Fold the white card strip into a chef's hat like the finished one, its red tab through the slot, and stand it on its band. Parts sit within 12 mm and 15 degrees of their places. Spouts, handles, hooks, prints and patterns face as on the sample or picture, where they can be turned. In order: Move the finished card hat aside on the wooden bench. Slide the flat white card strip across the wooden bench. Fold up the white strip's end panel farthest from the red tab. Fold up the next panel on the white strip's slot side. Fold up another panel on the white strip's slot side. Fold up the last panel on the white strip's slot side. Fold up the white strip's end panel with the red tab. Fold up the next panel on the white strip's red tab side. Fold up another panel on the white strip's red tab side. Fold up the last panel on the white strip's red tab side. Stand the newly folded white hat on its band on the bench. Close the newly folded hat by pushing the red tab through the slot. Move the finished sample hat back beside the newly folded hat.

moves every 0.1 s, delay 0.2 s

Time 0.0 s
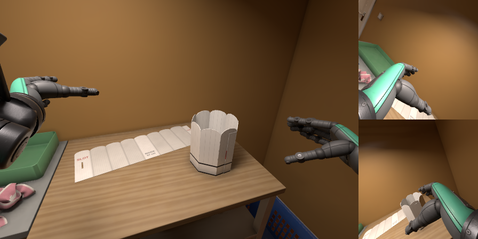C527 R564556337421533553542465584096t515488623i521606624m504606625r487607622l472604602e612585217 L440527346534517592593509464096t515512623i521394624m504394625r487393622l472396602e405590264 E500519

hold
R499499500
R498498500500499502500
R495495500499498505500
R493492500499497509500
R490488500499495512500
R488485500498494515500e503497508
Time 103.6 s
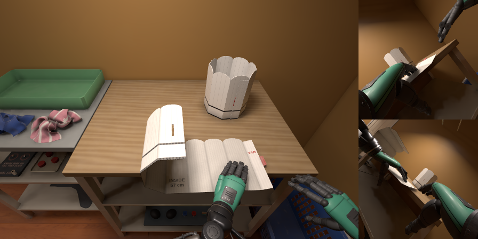C542 R587630305468569564461428557096t515488623i521606624m504606626r487607622l472605602e589588190 L546637324534573559463568436096t515512623i521391623m504390624r488392621l472396602e441604254 E500536

R484540504504501506500 Li500505502m500506501
R481534510 Lr500502501
R481521513e494509512 Li500506502m500507502
R487509510e498503505 Li500506502m500507502
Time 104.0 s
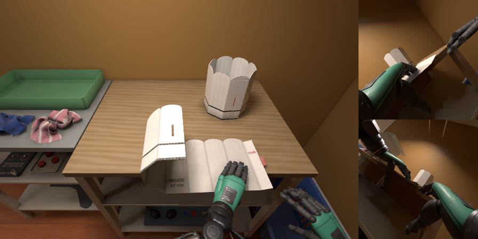C542 R583642304462558572473419551096t515488623i521606624m504606626r487607622l472605602e575597195 L546637324534573559463568437096t515512623i521392623m504391624r488392621l472396602e441604254 E500536

Lm500507502
Li500506502m500508502
Li500506502
hold
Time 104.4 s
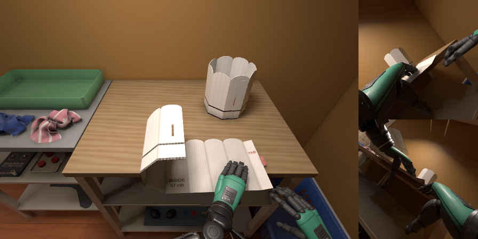C542 R577648307462558572473419551096t515488623i521606624m504606626r487607622l472605602e574599198 L546637324534573559463568437096t515512623i521393624m504392625r488393622l472396602e441604254 E500536

Li500507502m500508501
hold
R501500500 Lm500509501
Lr500500499
hold
Lr500499500
Li500508502
Li500509502
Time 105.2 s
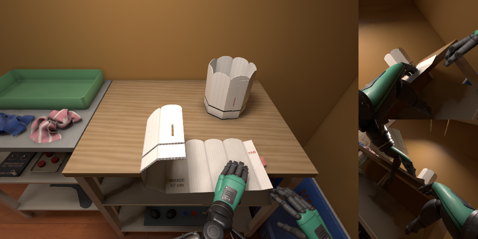C542 R577648307462558571472419551096t515488623i521606624m504606626r487607622l472605602e574599198 L546637324534573559463568437096t515512623i521394624m504393625r487393622l472396602e441604254 E500536

Li500510503
Li500512504m500509502
Li500514504
L499506500498500501500i500513503
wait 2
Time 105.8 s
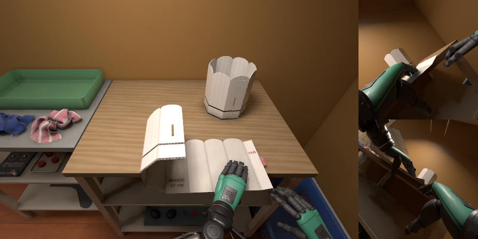C542 R577648307462558572472419551096t515488623i521606624m504606626r487607622l472605602e574599198 L546636324534573559463568437096t515512623i521396625m504394626r488393622l472396602e441604254 E500536

L499507499m501507501
Li500513503
hold
hold
hold
Lm500506501
hold
hold
hold
hold
hold
Lm500505500
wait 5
Lm500505501
hold
hold
Li499513503
hold
Lm500505502
L499506499
Li500513503
Lm500505501
hold
hold
hold
hold
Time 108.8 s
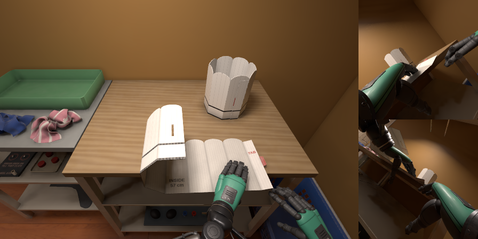C542 R577648307462558571472419551096t515488623i521606624m504606626r487607622l472605602e574599198 L546636324534573559464568437096t515512623i521396624m504394625r488393622l472396602e441604254 E500536

hold
Lm500505500
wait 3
Lm500504501
hold
hold
R508493496 Li500513503
R516484491
R519472490499500499500
R517465494498500497500
R514470504494498492500e526482488
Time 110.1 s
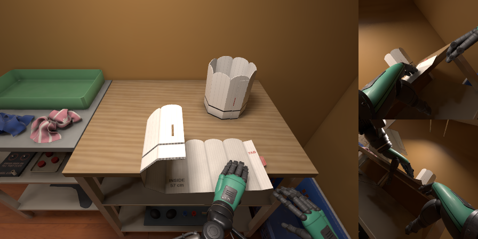C542 R580644305462558571472419552096t515488623i521606624m504606626r487607622l472605602e575598196 L546636324534573559464568437096t515512623i521396624m504394625r488393622l472396602e441604254 E500536

R512480515491496488500e536481499
R510486525490495486500e542482511
R509488532491495486500e543483520
R505492538491496487500e542485529
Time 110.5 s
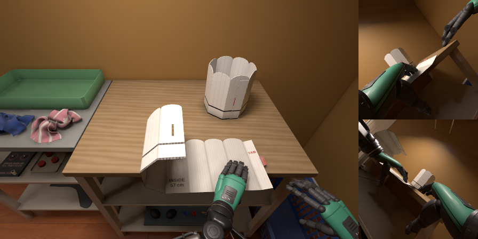C542 R587633306466568565463427557096t515488623i521606624m504606626r487607622l472605602e585591192 L546636324534573559464568437096t515512623i521396624m504393625r488393622l472396602e441604254 E500536

R501495541493497489500e536487535
R497500535496499494500e523494532
R495504526499500498500 Lm501504501
R496505514
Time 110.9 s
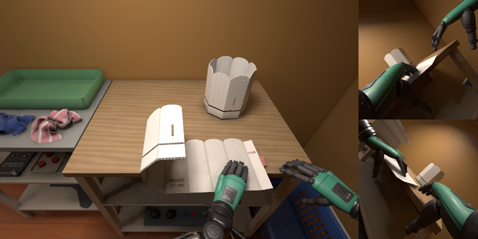C542 R589630321476581554447443562096t515488623i521606624m504606626r487607622l472605602e602584203 L546636324534573559464568437096t515512623i521396624m504394625r488393622l472396602e441604254 E500536

hold
Li500513503
hold
hold
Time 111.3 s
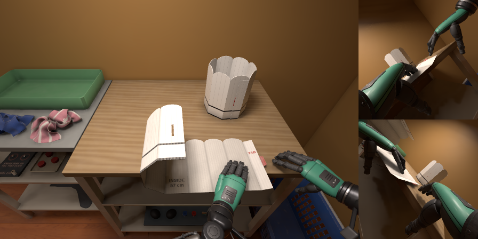C542 R587631328477582553446444563096t515488623i521606624m504606626r487607622l472605602e605585210 L546636324534573559464568437096t515512623i521396624m504394625r488393622l472396602e441604254 E500536

Lm500505501
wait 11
Lm499504501
hold
hold
hold
hold
Lm500505501
hold
hold
hold
hold
hold
Lm501505501
hold
hold
hold
hold
Li499513503
Lm500504500
hold
hold
hold
Li500513503
hold
Lm500504501
hold
hold
hold
hold
hold
hold
Lm500504502
hold
hold
Lm500505501
hold
Li500513503
Lm500505500
hold
hold
R496503505 L499492499
R493505509 L499479499498500502500e495497506
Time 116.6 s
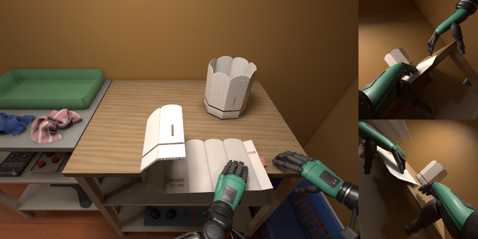C542 R587631328477582553446444563096t515488623i521606624m504606626r487607622l472605602e605585210 L546636324534573559464568437096t515512623i521396624m504394625r488393622l472396602e441604254 E500536

R492504507 L500476499499500506500i500510502m500501500
R493502503 L501481499500500510500i500494499m500497500
R494501499 L502486497500500512500i500488498m500496500
R494501499 L504489496500500511500i500488497
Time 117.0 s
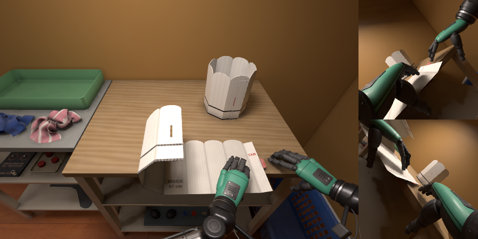C542 R585633330477582553446444563096t515488623i521606624m504606626r487607622l472605602e604586211 L546629323530576558460565436094t515512623i521408627m504398626r488393622l472396602e439603255 E500536

R492501499 L513496498500500507500i500493498
R490500500 L522503501
L520511501
R498500500 L512516500
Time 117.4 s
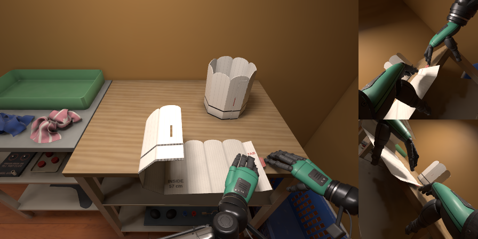C542 R582633330477582553446444563096t515488623i521606624m504606626r487607622l472605602e604587211 L549627323520579558452560436096t515512623i521396625m504394626r488393622l472396602e443602258 E500536

L505518499
L502517499
R500500500 L501514500
L500510500
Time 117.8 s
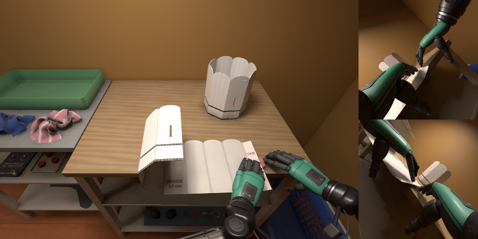C542 R580633330477582553446444563096t515488623i521606624m504606626r487607622l472605602e603587211 L554633323520579558452560436096t515512623i521394624m504394626r488393622l472396602e450602258 E500536

R499499500 L500507500
R497498499 Li501503501
R494498499
R492498500 Li501505502m501502500
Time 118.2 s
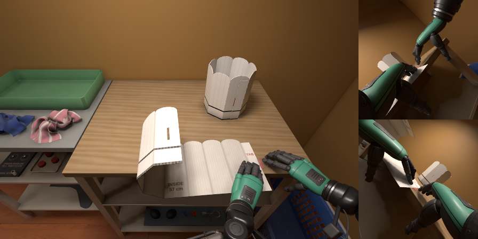C542 R580633330477582553446444563096t515488623i521605624m504606626r487607622l472605602e604587211 L555636323521578559452561436096t515512623i520391623m503392625r488393622l472396602e451603257 E500536

R492500500 Li501506502
R492503500 Lm501503500
R494505500 Li501507503
R496505501e500501502 Lm501503501
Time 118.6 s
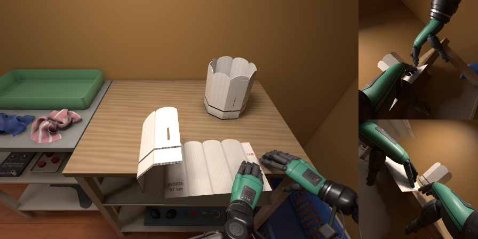C542 R577633330477582553446444563096t515488623i521605624m504606626r487607622l472605602e604586211 L555636323521578559453561436096t515512623i521391623m504392625r488393622l472396602e451603257 E500536

R498504500 Li501508503
R499501500 L500500500i501508503m501503501
R500493500 L499486501i501509503
R500485500 L497473501m501503501
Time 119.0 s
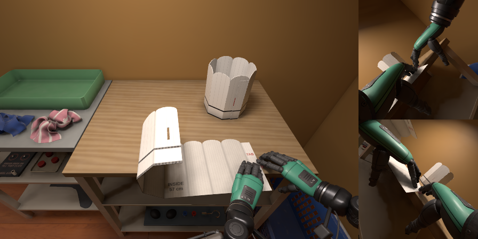C542 R575634330477581553446444563096t515488623i521606624m504606626r487607622l472605602e603587211 L555636323521578559453561436096t515512623i521392623m504393625r488393622l472396602e451603257 E500536

R502479501 L492473500i500503501m499500500
R504478500 L486484499499500500500i500496499m499498500
R508484500 L484497500499500496500i499495498
R511492500 L484506501500500491500i499496499
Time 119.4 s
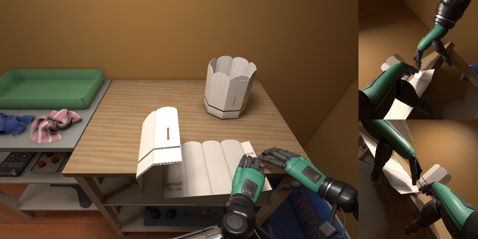C542 R576628330477582553446444563096t515488623i521606624m504606626r487607622l472605602e606584210 L552627323520579558452560436096t515512623i522399626m504395626r488393622l472396602e448602258 E500536

R513496501 L485510502500500488500i500497499
R513497498 L487510501500500489500
R516499481e497496483 L492514501500500493500
R518504462500500501500 L497519500
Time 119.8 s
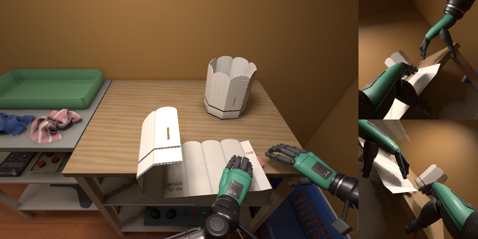C542 R581624330477582553446444563096t515488623i521606624m504606626r487607622l472605602e608582210 L546629323530576558460565435096t515512623i521395624m504394626r488393622l472396602e440603255 E500536

R512509456503501504500 L500519499
R504513459506503508500 L500516499
R497516466509504512500 L500509500
R494518472510504515500
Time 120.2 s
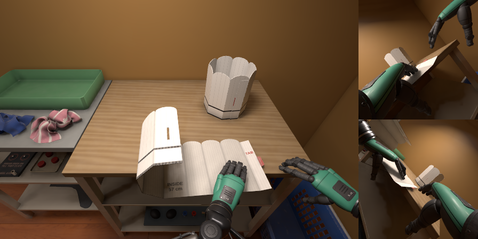C542 R586626315475579556449440562096t515488623i521606624m504606626r487607622l472605602e602582199 L545636323533574558463567436096t515512623i521394624m504393625r488393622l472396602e439604253 E500536

R493521481510504516500e459521495 Li500503501m500504500
R491525488510504514500e466520504 L500504501r500501500
R487534498507503509500e474520513 Lm501505501
R483541505e482518519 Li500504502e499499504
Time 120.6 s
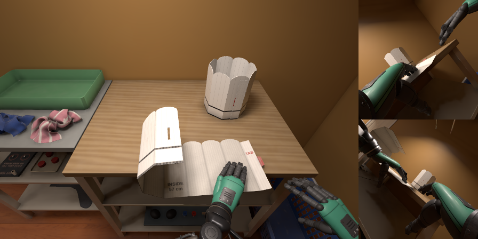C542 R584634305464564568466423554096t515488623i521606624m504606626r487607622l472605602e583592191 L545637323534574559463568436096t515512623i521392623m504391624r487392622l472396602e440605253 E500536

R481532511500500501500 Lm501506502
R482518513 Li499505502
R489507509 Li499505502m500506502
R496502503 Lm500506502
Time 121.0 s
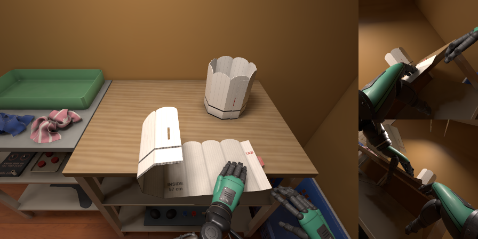C542 R577647308462558572472419551096t515488623i521606624m504606626r487607622l472605602e574599198 L545637323534573559463568436096t515512623i521393624m504392625r487393622l472396602e439604254 E500536

Lm500507502
hold
Li500505502m501507501
Lm501508501
Li500506502
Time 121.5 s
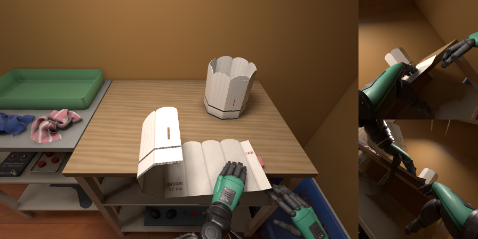C542 R575648309462559572472419552096t515488623i521606624m504606626r487607622l472605602e573600199 L545637323534573559463568437096t515512623i521393624m504392625r487393622l472396602e439604254 E500536

L499505500
hold
hold
Lm500508501
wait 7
R497496500
R494492500
R494487500
R495483500
R498481500
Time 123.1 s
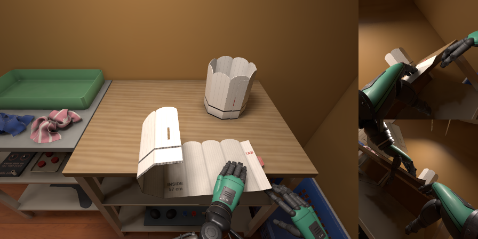C542 R574647309462559571472419552096t515488623i521606624m504606626r487607622l472605602e572600198 L545637324534573559463568437096t515512623i521395624m504393625r487393622l472396602e439604254 E500536

R500481503e506494493
R498483515e509499503
R494487528e509504514 Li499504501m501508502
R491490535
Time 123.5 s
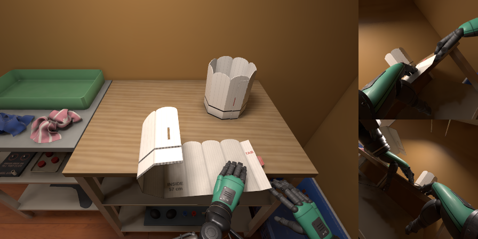C542 R573639309462559571472419552096t515488623i521605624m504606626r487607622l472605602e573598195 L545637324534573559463568437096t515512623i521394624m504393625r487393622l472396602e439604254 E500536

R490491533
R491494520i500502499
R494496507 Lm500508501
Ri500503499
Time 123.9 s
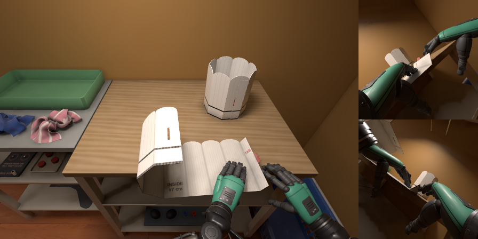C542 R570634322462559571472419552096t515488623i521604625m504606626r487607622l472605602e576600202 L545637324534573559463568437096t515512623i521395624m504394626r487393622l472396602e439604254 E500536

R500500499i501504499
R503502494
R507503489499500499500 Li500502500
R509501491496498495500
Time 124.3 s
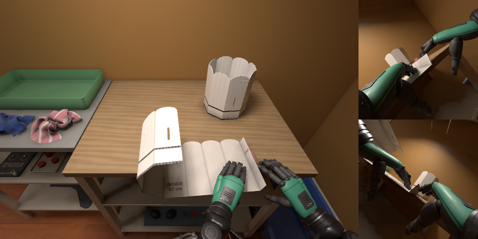C542 R568634323462559572472419552096t515488623i520605624m504606626r487607622l472605602e576600203 L545637324534573559463568437096t515512623i521395624m504394626r487393622l472396602e439604254 E500536

R510496497493496490500 Lm501507501
R513494502491496487500i501500500e539481498 Li500501500
R515493504491496487500i501500500e543478502
R516493506491496487500 Li500500499
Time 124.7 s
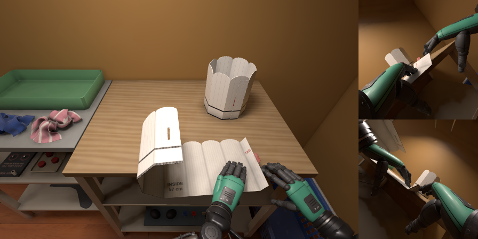C542 R572634320464565567465424555096t515488623i521607624m504606626r487607622l472605602e581597200 L545636324534573559463568437096t515512623i521395624m504394626r487393622l472396602e439604254 E500536

R518493510491496488500 Li500499499
R521497519494497491500i500499500 Li500499499
R521501526497499495500 Li500498499m500507501
R514502519 Li500498499
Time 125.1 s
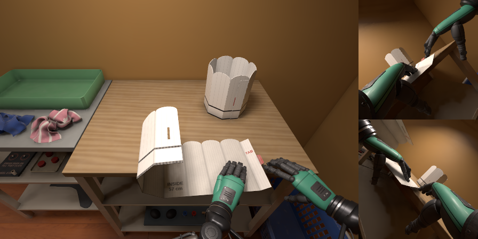C542 R578631322474579556449440562096t515488623i522607624m504606626r487607622l472605602e599587203 L545636323534573559463568437096t515512623i521395624m504394625r487393622l472396602e439604254 E500536

R505501507499500499500 Li500498499m500508501
hold
R500499500 Li500498499
Li500497498
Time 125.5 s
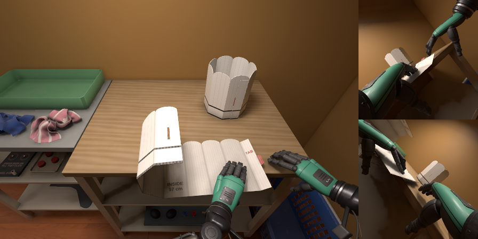C542 R584632329477582553446444563096t515488623i522606624m504606626r487607622l472605602e604586210 L545636323534573559463568437096t515512623i521394624m504393625r487393622l472396602e439604254 E500536

hold
hold
Lm501509501
Li500497498
Lm500510501
hold
Li500497498
Lm500510502
hold
Lm500511502
hold
hold
hold
Li501496498m501512502
hold
hold
Li500496498
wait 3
Lm500513503
hold
hold
Li499500500m500513502
Li500501501
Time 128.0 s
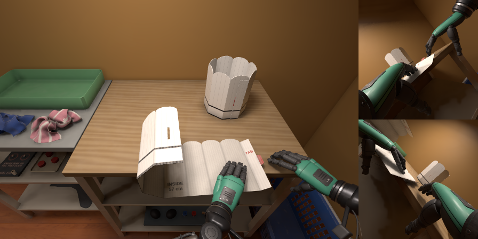C542 R584632329477582553446444563096t515488623i522606624m504606626r487607622l472605602e604586211 L545636323534573559463568437096t515512623i521393624m504393626r487393622l472396602e439604254 E500536

Li500502501
hold
R500501501 L499503500
R498502503 L499491500i500502501m500513501
R495503505 L500479500
R494502503 L500476499499500505500
R494501500 L500481498500500510500m500494499
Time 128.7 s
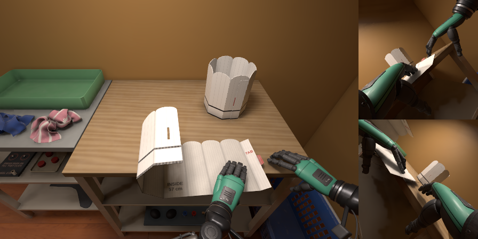C542 R584632329477582553446444563096t515488623i522606624m504606626r487607622l472605602e604586211 L545635323534574559463568436096t515512623i521394624m504398626r487393622l472396602e439604254 E500536

R494501499 L500487497500500512500i500499500m500489499
R493501499 L502489497500500511500m500490499
R492501500e501498499 L512496499500500507500m500494499
R491500499 L522503501
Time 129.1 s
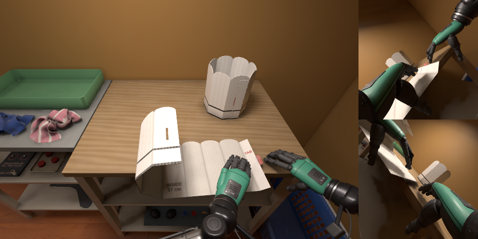C542 R581633330477582553446444563096t515488623i522606624m504606626r487607622l472605602e603587211 L544627323525577558456563436096t515512623i521394624m504399626r487393622l472396602e439603256 E500536

R494500499 L520511501
L512516500
L505518500
L502516501
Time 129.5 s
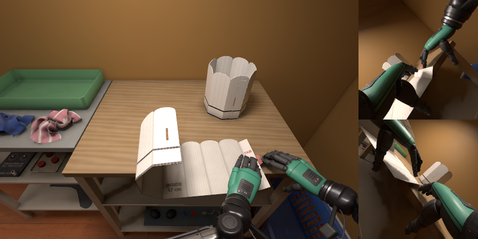C542 R578633330477582553446444563096t515488623i522606624m504606626r487607622l472605602e603587211 L551628323520579558452560436096t515512623i521395625m504394625r487393622l472396602e446602258 E500536

L501513500
L500511500
R499499500 L500508500
R497497500i500502500 Li501502501
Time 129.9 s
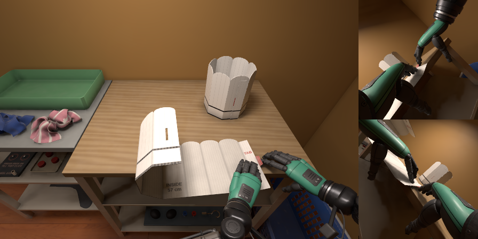C542 R578633330477582553446444563096t515488623i521604624m504606626r487607622l472605602e604587211 L553635323520578559452560436096t515512623i521393624m504393625r487393622l472396602e448603257 E500536

R494497500 Li501503501
R491498500i500502499 Lm500501501
R491500500i500502499 Li501504502
R492503499 Li501505502
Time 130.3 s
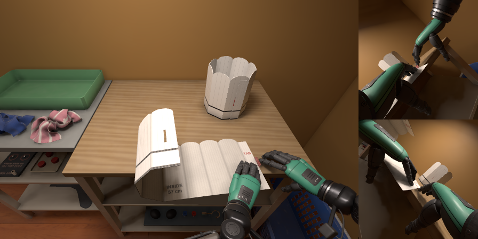C542 R577633330477582553446444563096t515488623i521605624m504606626r487607622l472605602e604586211 L553636323521578559452561436096t515512623i520392623m504393625r487393622l472396602e449603257 E500536

R494505499 Lm501502501
R496506500i501500500 Li502505502
R498505501 Li502506502m501502500
R499501500i501498501 L499501500
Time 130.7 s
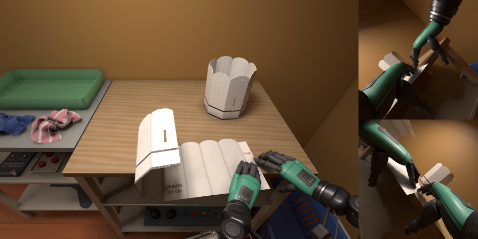C542 R574633330477582553446444563096t515488623i520607624m504606626r487607622l472605602e603587211 L553636323521578559453561436096t515512623i520392623m504393625r487393622l472396602e449603257 E500536

R499493500i501496501 L499487500i501506502
R500486500i501495502 L497474500i501506502m500502500
R502479501i500495501e513486499 L492473499i500502501m499500500
R505478500i500499501e514485500 L486484499i499497499
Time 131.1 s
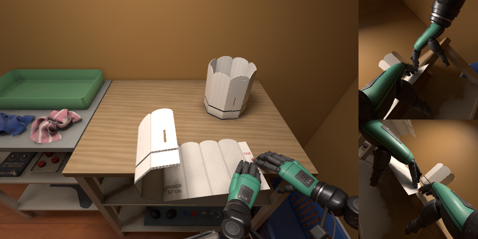C542 R573633329477582553446444563096t515488623i521605624m504606626r487607622l472605602e603587210 L552634323520578559452560436096t515512623i522396625m505394625r487393622l472396602e448603257 E500536

R508484500i500503499 L484497500499500496500m500499500
R511492501i500504499 L484505501500500491500
R512496502 L485509501500500488500i500497499
R513496498 L487511501500500488500
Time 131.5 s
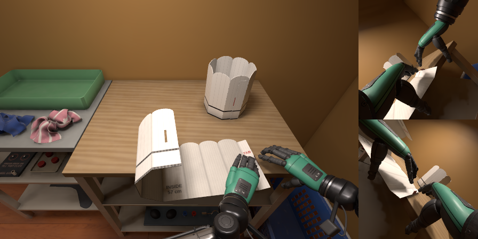C542 R575625330477582553446444563096t515488623i521604625m504606626r487607622l472605602e608582210 L548627322522579558453560435096t515512623i521397625m504394625r487393622l472396602e443603257 E500536

R517499481 L492514501i500498499
R520504463501500501500 L496519500500500498500
R514509457503501505500 L500519499
R506513460506503509500e462515465 L500516499
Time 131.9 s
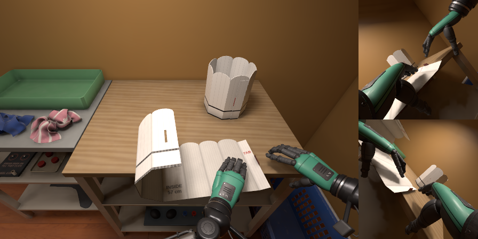C542 R580624329477582553446444563096t515488623i521605625m504606626r487607622l472605602e607582207 L543630323533575558462567436096t515512623i521394624m504394625r487393622l472396602e437604253 E500536

R499516466509504512500 L500510499
R495518472510504514500
R493521481510504515500
R491525488510504514500 Li500503501m500504501
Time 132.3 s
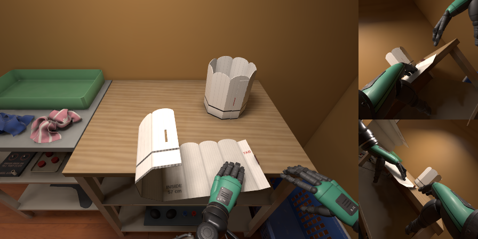C542 R585629311471574560455434560096t515488623i521605625m504606626r487607622l472605602e592587193 L543637323534574559463568436096t515512623i521392623m504391624r487393622l472396602e438605252 E500536

R487533497506503510500 Li500504501m500505501
R483540505e483516519 Li500505502
R481532511500500501500e491512517 Li500506502m500506502
R482518512e493508512 Lm500506502
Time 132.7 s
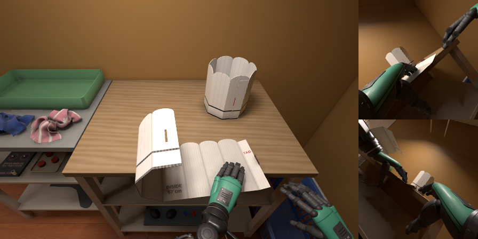C542 R581639305462559571472419552096t515488623i521605625m504606626r487607622l472605602e575596194 L543637323534573559463568437096t515512623i521392623m504391624r487392621l472396602e438605252 E500536

R488508508e496504505 Lm500507502r500501500
Li501506502
R500500500 Li500508503
R501499500500500500500 Li500510503m501507502
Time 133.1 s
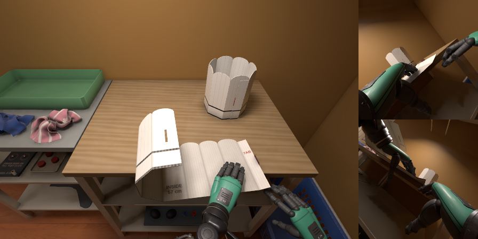C542 R574648309462559572473419552096t515488623i521605625m504606626r487607622l472605602e572600199 L543637323534573559463568437096t515512623i521393623m504392625r487393622l472396602e438605252 E500536

Lm501508502
Li500510502
Li500510503
R500500500 Li500511503
